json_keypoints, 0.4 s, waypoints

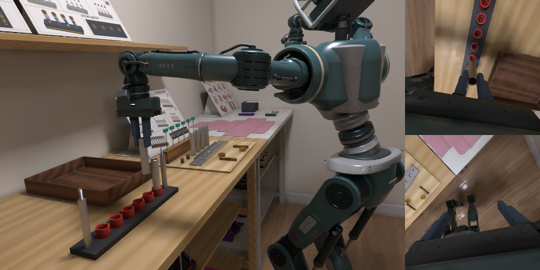R 361 -208 343, 0 0 -100, 0 -100 0, 110. L 200 681 184, -1 0 -100, 88 48 -1, 21. Base. Camera -529 1016 377, 78 -58 -23, -60 -80 -5
{"right": {"points": [360.8, -207.8, 463.1, 360.9, -142.7, 343.1, 361.0, -272.7, 343.0]}, "left": {"points": [201.5, 681.5, 303.7, 218.0, 691.1, 183.5, 182.4, 671.4, 183.9]}, "base": [0.0, 0.0, 0.000]}

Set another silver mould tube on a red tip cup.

{"right": {"points": [361.0, -207.9, 463.0, 361.1, -142.8, 343.1, 361.1, -272.8, 343.0]}, "left": {"points": [198.2, 684.0, 263.2, 210.2, 691.3, 143.0, 183.9, 676.8, 143.3]}, "base": [0.0, -0.1, 0.000]}
